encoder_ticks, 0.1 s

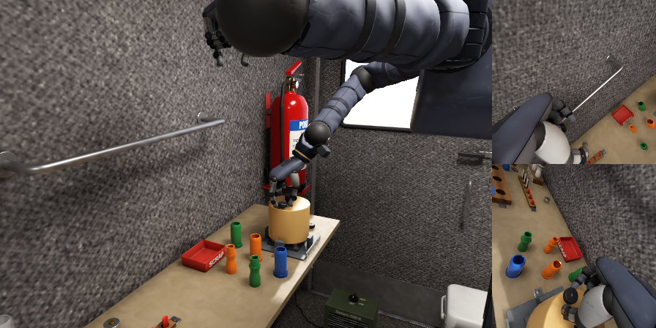R joints 73 24 -114 102 30 -41 65, 457 15 914, -1 0 -100, 70 71 -1, 15, tips 16 26 124, 15 69 125, 7 43 64, -9 42 56, -22 42 51. L joints 90 72 -53 130 82 -98 54, 427 280 1315, 0 0 -100, -100 0 0, 29, tips 15 -17 125, 15 -77 126, 6 -44 74, -10 -40 66, -21 -39 60. Torso joints 847. Base. Camera -20 852 1305, 57 -78 -27, -81 -58 -2
2881,2324,751,3212,2390,1578,2782,15,16,26,124,15,69,125,7,43,64,-9,42,56,-22,42,51,3069,2863,1446,3525,2985,933,2662,29,15,-17,125,15,-77,126,6,-44,74,-10,-40,66,-21,-39,60,847,0,0,2048

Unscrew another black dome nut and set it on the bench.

2781,2285,847,3233,2286,1280,3040,15,16,26,124,15,68,125,7,43,64,-9,42,56,-21,41,52,3070,2861,1446,3523,2985,932,2662,29,15,-16,125,15,-77,126,6,-44,74,-10,-40,66,-21,-39,60,846,0,0,2048
